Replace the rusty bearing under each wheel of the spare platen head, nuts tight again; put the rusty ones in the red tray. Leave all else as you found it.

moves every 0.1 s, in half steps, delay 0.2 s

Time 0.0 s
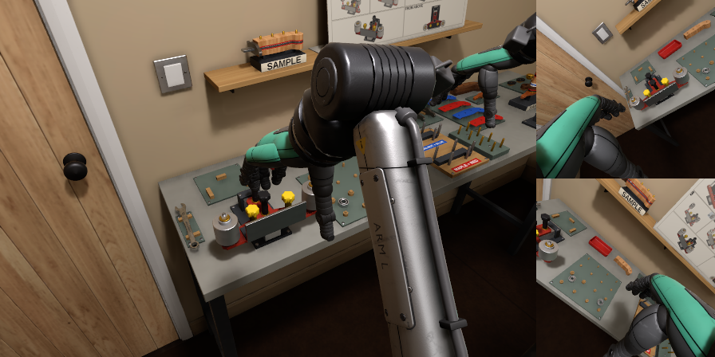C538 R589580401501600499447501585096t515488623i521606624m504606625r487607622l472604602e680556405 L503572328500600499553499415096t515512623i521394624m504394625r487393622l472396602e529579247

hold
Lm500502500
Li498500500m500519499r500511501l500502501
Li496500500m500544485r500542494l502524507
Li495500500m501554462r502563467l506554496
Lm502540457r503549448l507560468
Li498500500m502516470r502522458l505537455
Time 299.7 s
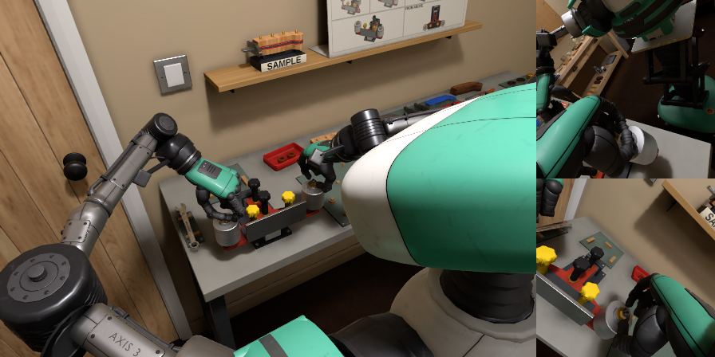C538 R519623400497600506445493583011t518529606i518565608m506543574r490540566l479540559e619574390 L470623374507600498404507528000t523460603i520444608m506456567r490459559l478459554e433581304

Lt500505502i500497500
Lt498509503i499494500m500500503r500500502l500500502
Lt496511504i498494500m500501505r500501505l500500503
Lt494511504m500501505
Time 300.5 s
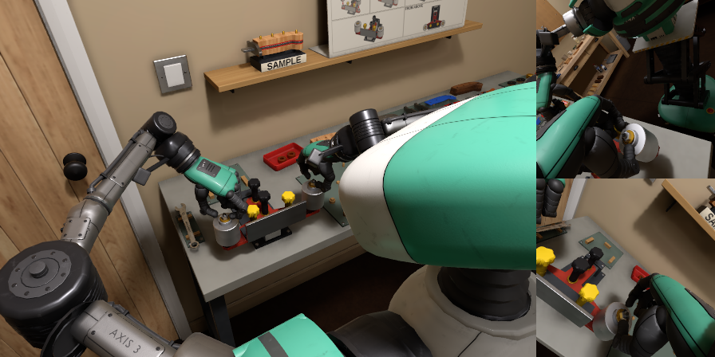C538 R519623400497600506445493583011t518529606i518565608m506543574r490540566l479540559e619574390 L469623375507600498402507517013t517474608i518435608m506456573r490460564l478460557e432581301

R500498498500498500500 L496498497500402498500l501501501
L498498498502402498500
L500498498500406498500t500499500i500503500l501501501
L502496500502438498500t500496500i501505500e495492449
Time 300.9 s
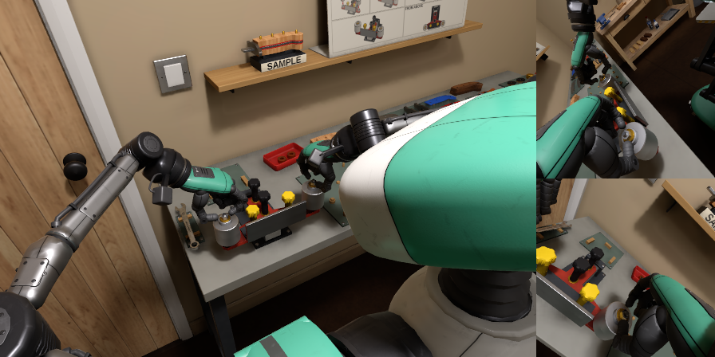C538 R519623400496600506444493583011t518529606i518565608m506543574r490540566l479540559e619574390 L469624374506600502410506458010t518471606i518435608m506457574r490460566l478460559e427580287

R500500500 L502498500502476498500t500496500i501505500
Lt500496500i501505500
Li500505500
R500500500 Lt500498500i500505500
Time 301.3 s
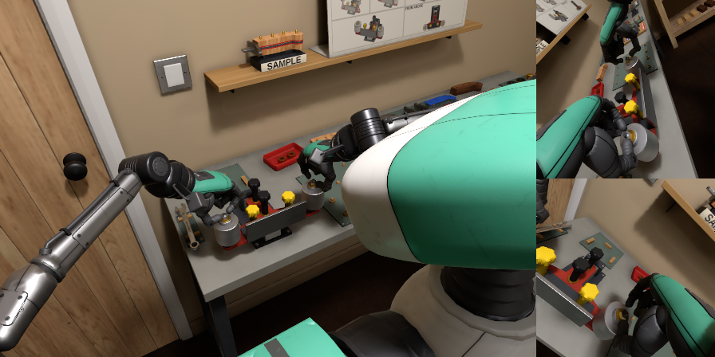C538 R519623400496600506444493583011t518529606i518565608m506543574r490540566l479540559e619574390 L469623374505600505431508428004t518467606i519441608m506457574r490460566l479461559e426579275

Lt500498500i500500499
Lt500501500i500502499
Lt501492495i502511493m500500499r500500499l500500499
Lt502482489i504520487m500500497r500500497l500500497
Lt504474482i507526479
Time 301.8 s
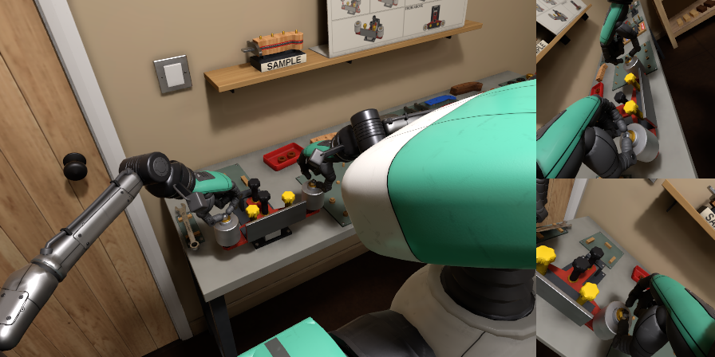C538 R519623400496600506444493583011t518529606i518565608m506543574r490540566l479540559e619574390 L469623374505600505431508428001t518466606i518441609m506457574r490460566l479461559e426579276

Lm500500497r500500497l501500497
Lt504473481i507527478m500500497r500500497
Lm500500497l501499498
Lm500500497r500500497l500499498
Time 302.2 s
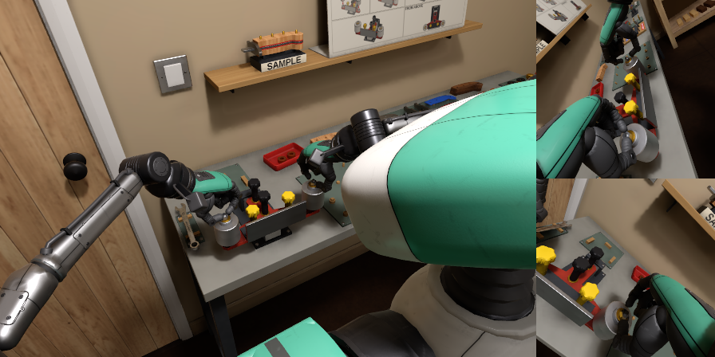C538 R519623400496600506444493583011t518529606i518565608m506543574r490540566l479540559e619574390 L469623374505600505431508428001t518465606i518442609m506457570r490460562l479461556e426579276

L498504500
L498506500m500500497r500499497l500500498
hold
Lm500500497r500499498l500499498
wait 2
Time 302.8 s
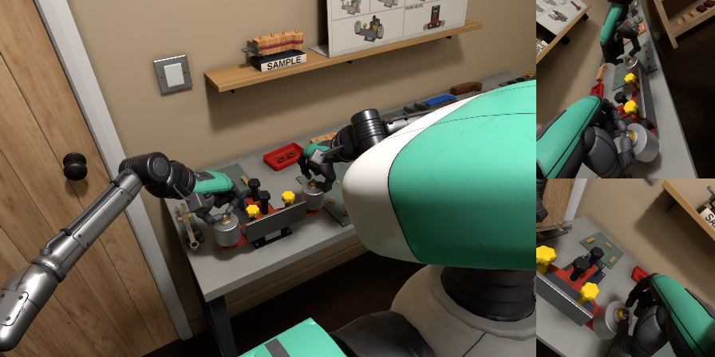C538 R519623400496600506444493583011t518529606i518565608m506543574r490540566l479540559e619574390 L469623374505600505431508428001t518465607i518441609m506456565r490459558l479460552e426579276

L500506500500520500500m500499499r500499499l500499499
L500506500500544502500
L500506500498568502500e506502557
L502506500500586502500r499498499
L504506501500596500500
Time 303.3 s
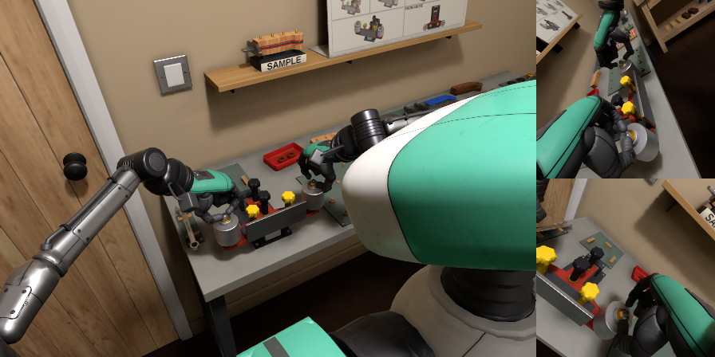C538 R519623400496600506444493583011t518529606i518565608m506543574r490540566l479540559e619574390 L469623375506600505421507439001t519465607i518441609m506456563r490458556l478458551e426580279

L504506499500594500500e526506590
L503506496500580500500
L503506496500562500500
L501506496500536500500t497474480i507528476
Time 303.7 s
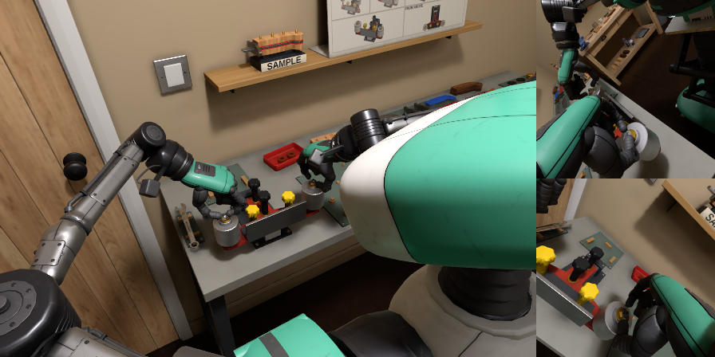C538 R519623400496600506444493583011t518529606i518565608m506543574r490540566l479540559e619574390 L469623375507600500400507506001t523465607i518441609m506455563r490457556l478458551e431581300

Lt497480486i505523483
L500504498t498493496i502509495
R500500500500502500500 L500500500498502500500t500502500i500499500
Lt500503501i500498500
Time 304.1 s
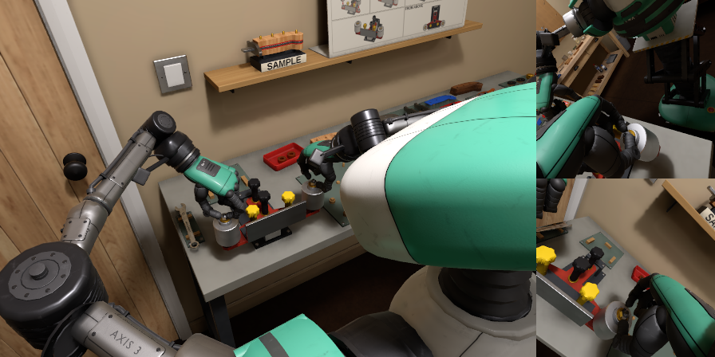C538 R519623400496600506444493583011t518529606i518565608m506543574r490540566l479540559e619574390 L469623374507600499404507527000t524464606i518442609m506455563r490457556l478458551e433581304

Lt500504501i499497500
Lt499505501i499495500m500501502r500501502l500501501
Lt496506501i499494499m500501506r500502504l500501503
Lt495504500r501504505l501502506
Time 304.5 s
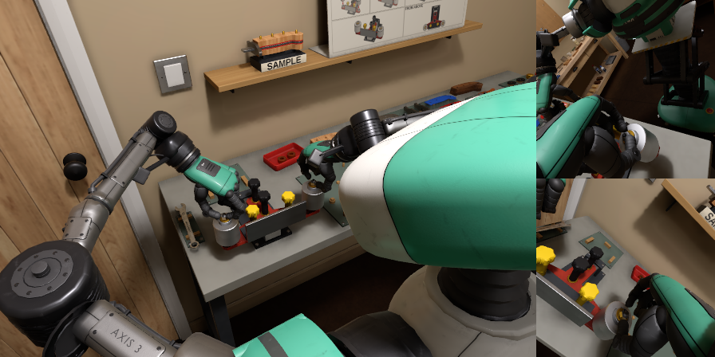C538 R519623400497600506445493583011t518529606i518565608m506543574r490540566l479540559e619574390 L469623374507600497404507528003t524466607i518440609m506455563r490457556l478458551e433581304

Lt496502499i500498499m500500506r500501506l501501503
L500500502t497500499m500500505r500500504l500500502
Lm500500504r500499503l501502503
Lm500500503r500500502l501502503
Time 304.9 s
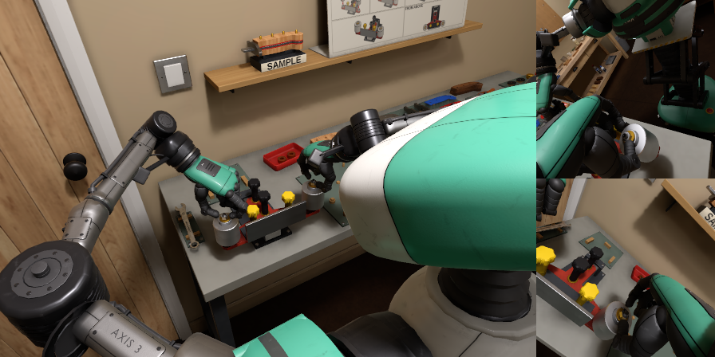C538 R519623400496600506445493583011t518529606i518565608m506543574r490540566l479540559e619574390 L469623374507600498404507528011t519471607i517435608m506457569r490460561l478460555e433581304

L500500500r500500502l501501503
hold
Li500501500r500500501
Rt500501500i500499500
hold
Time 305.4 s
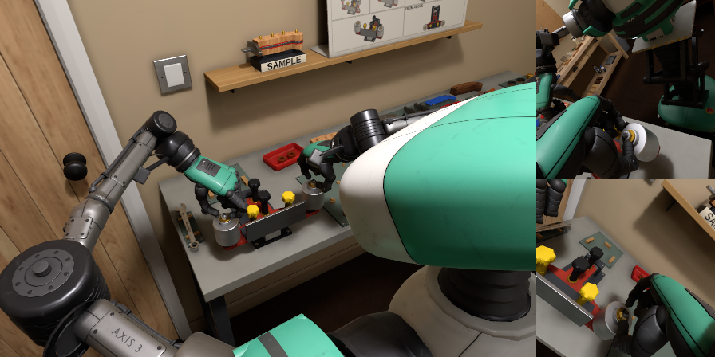C538 R519623400496600506445493583011t518529607i518565608m506543574r490540566l479540559e619574390 L469623375507600498404507528010t518471606i518435608m506457574r490459566l479461559e433581305

R500490500t499494500i499505499 L500490500t499506501i499494500
R500474500t499490501i499510499 L500474500t499510501i499490500e503486496
R504456497500496500500t499496500i499504500 L501458496502496500500t499504500i499496500e501476494
R515444490500492498500t499495500i499506500 L499450492500490500500t499505499i499495499
R537442481498480498500t498491504i498509504 L498454482500476502500t498509504i498491504
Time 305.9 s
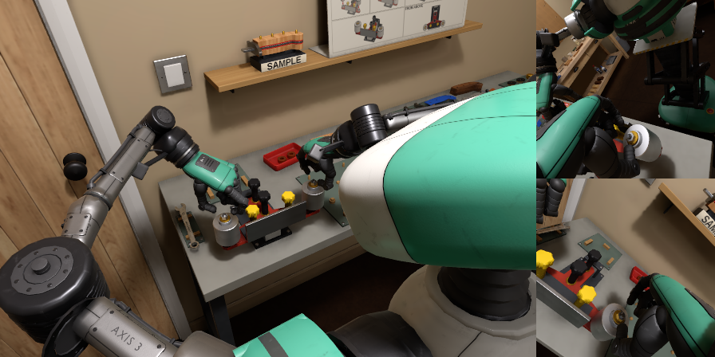C538 R519618400496600506444493583021t517522607i517572608m506543574r490540566l479540559e620572389 L469618375507600498404507527021t517478607i517428608m506457574r490459566l479461559e434578304

R561446470497464496500t498487509i499512509 L496466473500456502500t498512509i498488509
R580448462495454495500 L495476465500440502500t499509508
R586450457495450493500t499496504i500503504 L493478459500432502500
R576458460497456494500t499499501 L494480457500430502500t499501501
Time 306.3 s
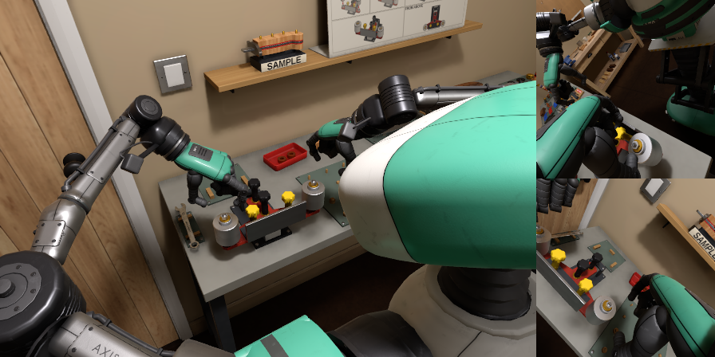C538 R528608395498600503430496571037t515512614i515583615m506543574r490540566l479540559e629573385 L468612371506600499400506503036t515488613i515417615m506457574r490459566l479461559e431577297

R556470471497466496500t501500500 L494480457500430502500t500501500e488498393
R532482484496480497500t501500500 L491480458498428502500e495498398
L491480458498428500500t501500500e500508407
R502498500498498498500 L493482459496428499500
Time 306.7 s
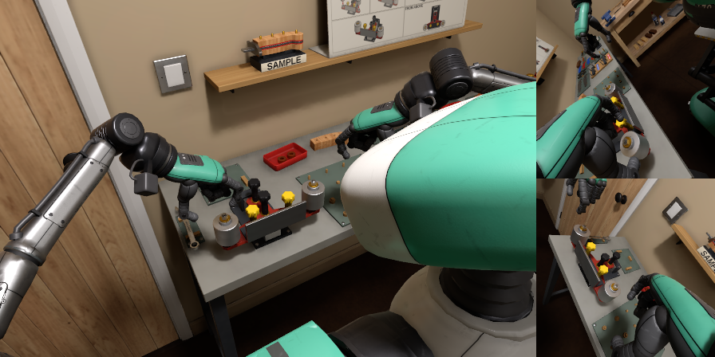C538 R543600388500600501412499548040t515509616i515584617m506543574r490540566l479540559e644578376 L467607362503600502412503453040t515491616i515416617m506457574r490459566l479461559e426577275

R500500500 L493480459496428501500
L493480459496430501500
L495480459498430500500
L495484465498440500500
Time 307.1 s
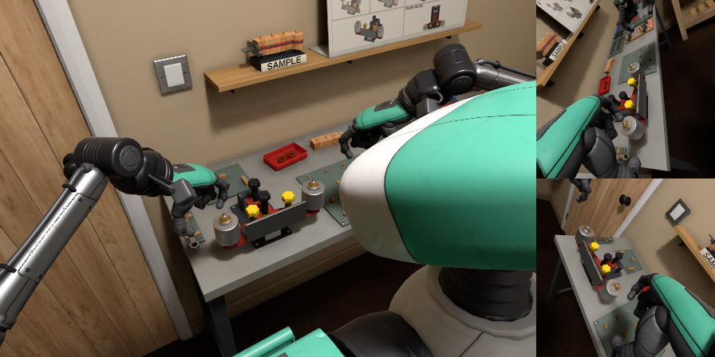C538 R543599388501600500411501546040t515509616i515584617m506543574r490540566l479540559e645578375 L465603353501600501448502415039t515490616i515416617m506457574r490459566l479461559e427579258

L495488475496456499500
L498492488496474499500
hold
hold
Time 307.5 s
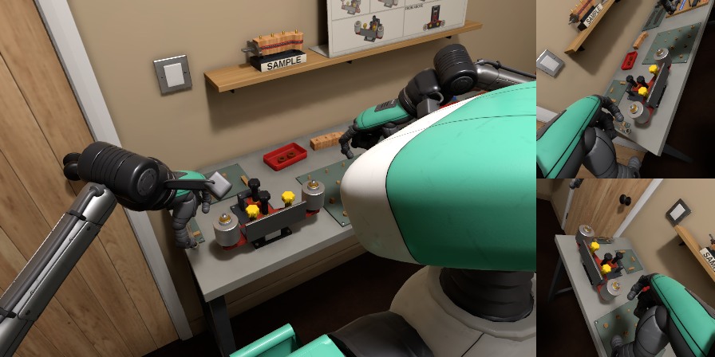C538 R543599387501600500411501547040t515509616i515584617m506543574r490540566l479540559e645578375 L464600346500600500486500401039t515490616i515416617m506457574r490459566l479461559e428582250

hold
L500500498
hold
hold
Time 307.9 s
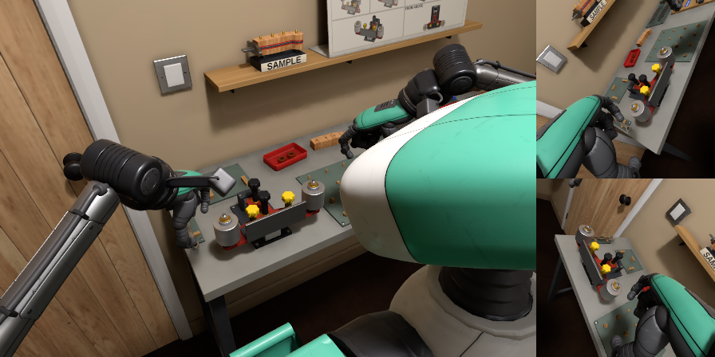C538 R543599388501600500411501547040t515509616i515584617m506543574r490540566l479540559e645578375 L464599346500600500487500401039t515490616i515416617m506457574r490459566l479461559e428582250

hold
hold
hold
hold
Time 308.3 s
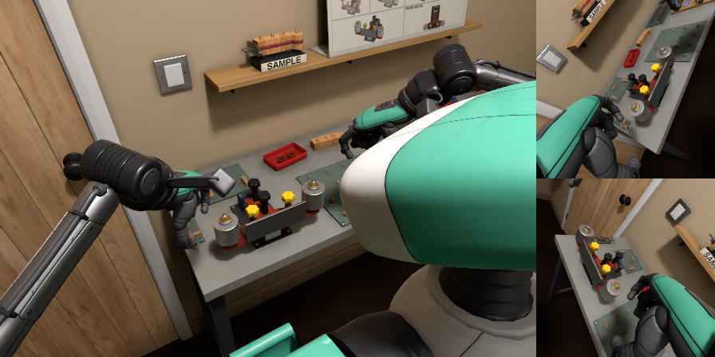C538 R543599388501600500411501547040t515509616i515584617m506543574r490540566l479540559e645578375 L464600346500600500487500401039t515490616i515416617m506457574r490459566l479461559e428582250

hold
hold
hold
hold
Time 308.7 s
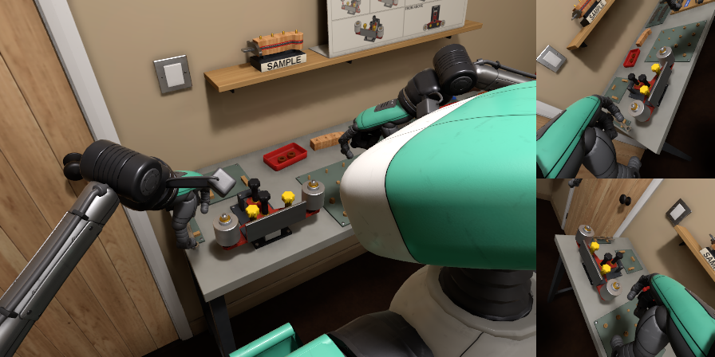C538 R543599388501600500411501547040t515509616i515584617m506543574r490540566l479540559e645578375 L464600346500600500487500401039t515490616i515416617m506457574r490459566l479461559e428582250

done
